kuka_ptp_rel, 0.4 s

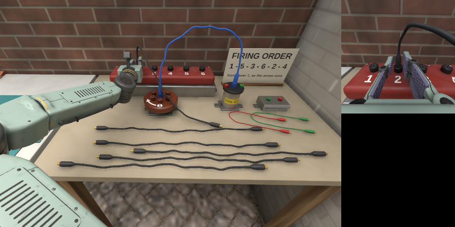R joints -71 111 103 103 2 -31 63, 939 198 1004, 100 5 -6, 5 -100 1, 24. Torso joints 568. Base. Camera 241 5 1307, 76 4 -65, 6 -100 0

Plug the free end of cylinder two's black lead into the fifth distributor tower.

PTP_REL {A1 -7.88, A2 -2.23, A3 -15.92, A4 19.29, A5 -31.24, A6 -23.07, A7 11.81}
